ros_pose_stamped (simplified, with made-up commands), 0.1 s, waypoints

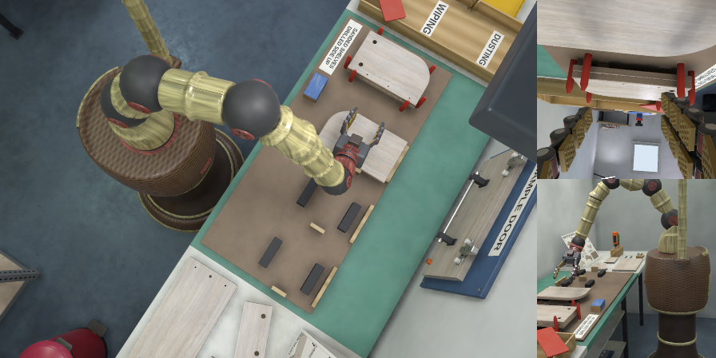R 588 348 153, 2 87 -49, -99 -4 -12, 76. Base. Camera 534 -159 1417, -9 16 -98, 87 49 0
pose: {position: {x: 0.5885, y: 0.3481, z: 0.1528}, orientation: {x: -0.645, y: 0.576, z: 0.327, w: 0.382}}
gripper: {position: 0.0760}
base: {forward: 0.0000, left: 0.0000, turn_left: 0.000}

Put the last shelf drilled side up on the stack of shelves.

pose: {position: {x: 0.5816, y: 0.3326, z: 0.1507}, orientation: {x: -0.581, y: 0.630, z: 0.369, w: 0.359}}
